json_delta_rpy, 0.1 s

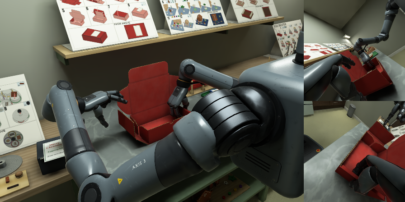R 559 -82 34, 1 -28 -96, 0 96 -28, 4, tips 16 34 123, 24 54 122, 6 55 121, -14 43 56. L 568 241 152, 14 -58 -80, -16 79 -60, 95, tips 17 8 123, 29 -104 124, 6 -105 125, -13 -40 66. Base. Camera -172 525 555, 77 -47 -42, -54 -84 -5

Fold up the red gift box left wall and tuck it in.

{"right": {"grip": 0.01}, "left": {"position": {"x": 0.0, "y": 4.6, "z": -17.0}, "rotation": {"roll": -0.2, "pitch": 0.0, "yaw": 0.0}, "grip": 0.73, "thumb": {"thumb_x": 0.0, "thumb_y": -2.7, "thumb_z": -0.2}, "index": {"index_x": -0.2, "index_y": 3.5, "index_z": 0.1}, "middle": {"middle_x": 0.0, "middle_y": 3.1, "middle_z": 0.0}}}
